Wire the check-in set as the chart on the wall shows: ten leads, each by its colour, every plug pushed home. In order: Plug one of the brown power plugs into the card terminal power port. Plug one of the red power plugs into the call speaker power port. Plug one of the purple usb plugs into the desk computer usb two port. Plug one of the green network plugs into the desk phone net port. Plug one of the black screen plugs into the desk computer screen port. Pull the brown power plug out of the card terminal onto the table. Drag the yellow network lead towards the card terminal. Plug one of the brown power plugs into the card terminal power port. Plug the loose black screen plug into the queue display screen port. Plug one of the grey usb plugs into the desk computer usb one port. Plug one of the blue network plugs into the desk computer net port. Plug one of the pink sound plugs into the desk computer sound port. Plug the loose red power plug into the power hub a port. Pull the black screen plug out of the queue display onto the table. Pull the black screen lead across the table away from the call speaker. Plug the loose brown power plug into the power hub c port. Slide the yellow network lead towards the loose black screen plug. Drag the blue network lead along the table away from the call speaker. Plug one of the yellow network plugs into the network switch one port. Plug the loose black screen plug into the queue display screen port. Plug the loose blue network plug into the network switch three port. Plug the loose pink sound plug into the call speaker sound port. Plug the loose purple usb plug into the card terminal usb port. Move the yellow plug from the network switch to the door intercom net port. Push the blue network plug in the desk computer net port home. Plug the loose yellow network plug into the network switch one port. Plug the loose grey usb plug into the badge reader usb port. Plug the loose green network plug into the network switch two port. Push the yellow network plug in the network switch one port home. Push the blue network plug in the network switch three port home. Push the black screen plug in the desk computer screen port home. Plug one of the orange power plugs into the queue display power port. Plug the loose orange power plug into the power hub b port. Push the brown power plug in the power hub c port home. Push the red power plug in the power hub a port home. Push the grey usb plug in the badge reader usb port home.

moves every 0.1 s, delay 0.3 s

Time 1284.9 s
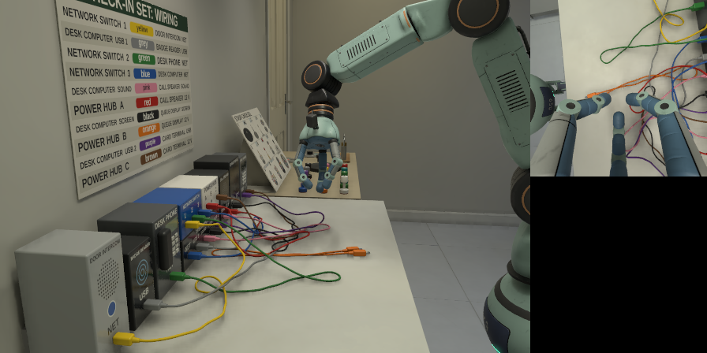C513 R529557479500591458426528561026t500479647i518510647m482510647e599470466

R507510497505473486500
R506511497505474485500
R506512497505474484500
R506513497505476483500
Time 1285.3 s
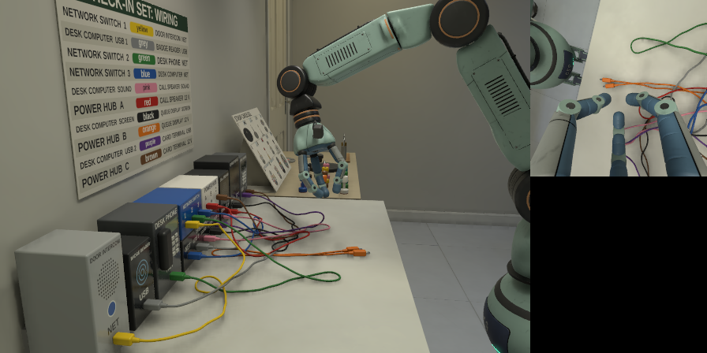C513 R534561478535590474413541526026t500479647i518510647m482510647e589475467

R505514497505477483500
R504514497504480483500
R504514498503483484500
R504515499503487487500
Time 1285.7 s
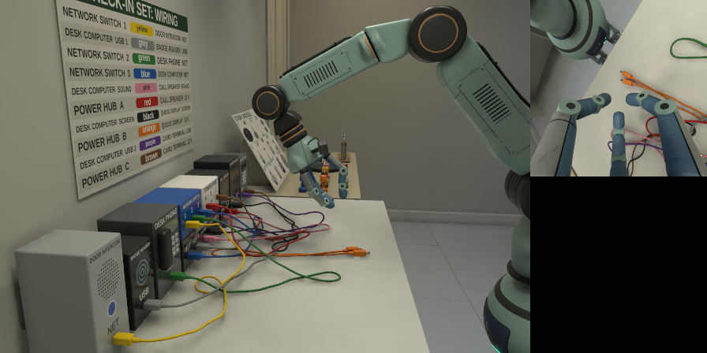C513 R537565478559581495419559501026t500479647i518510647m482510647e577483464

R504517499503491491500
R503519499501496495500
R502519499500499499500
R501512500
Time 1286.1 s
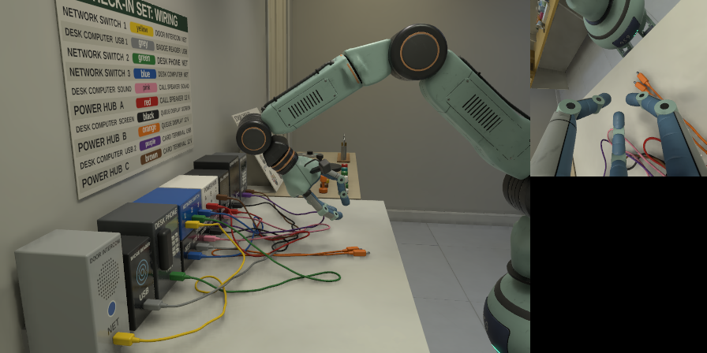C513 R539572477574566515435575487026t500479647i518510647m482510647e569491461

R501503500
hold
hold
R505507498
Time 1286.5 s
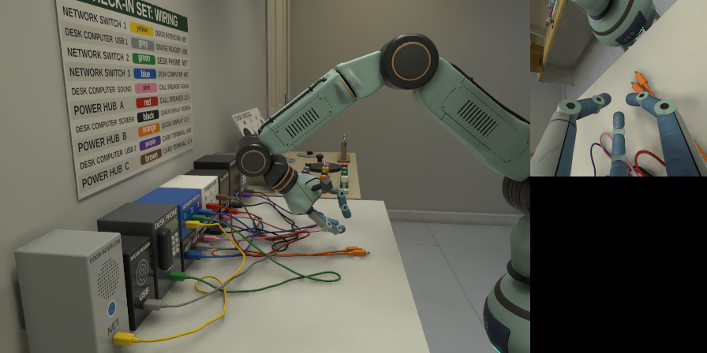C513 R540578477575564517437577486026t500479647i518510647m482510647e567493461

R510515496
R512517498
R511515501
R507511502
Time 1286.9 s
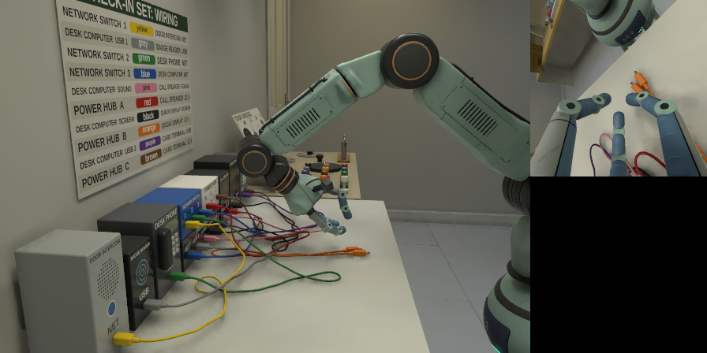C513 R542581477575564517437577486026t500479647i518510647m482510647e567493460

R503507501
R501504500
R501503500
R500502500
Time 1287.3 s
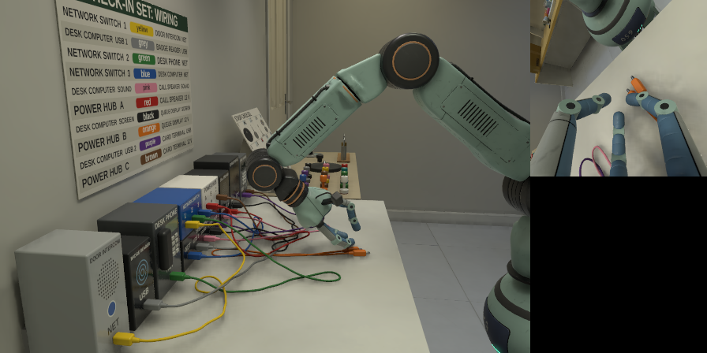C513 R545586477575564517437577486026t500479647i518510647m482510647e567493461

hold
R499500502
R499500505
R499500508i500502501
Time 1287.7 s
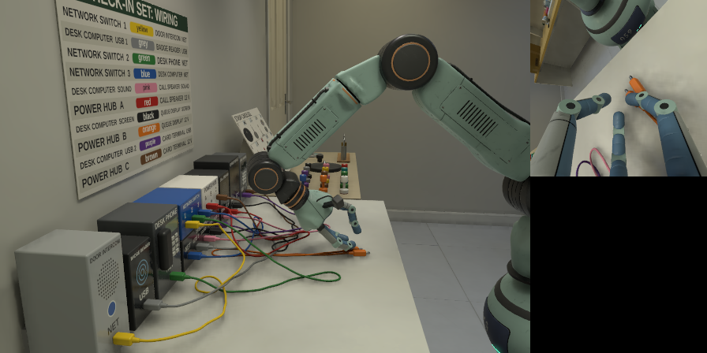C513 R545587477575564517437577486025t500479647i518509646m482510647e567493461

R498500509
R497501511
R497501512
R498500511i500501500
